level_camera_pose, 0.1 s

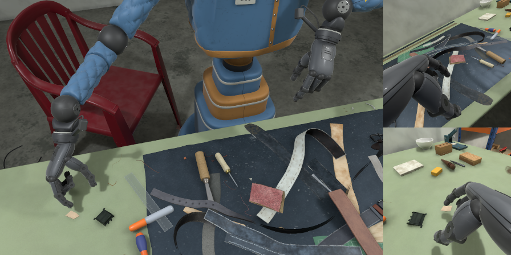R -307 769 460, 47 81 -35, -69 9 -72, 40, tips 17 8 124, 27 84 125, 6 44 75, -13 41 67. L 285 631 707, -34 94 4, -1 -4 100, 45, tips 17 -5 124, 27 -88 125, 6 -44 75, -13 -40 67. Camera 813, -1 75 66, 100 2 0
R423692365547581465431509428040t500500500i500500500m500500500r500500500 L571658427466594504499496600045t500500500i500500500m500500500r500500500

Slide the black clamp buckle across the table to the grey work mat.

R428692361547581465431509428034t500502500i500495500
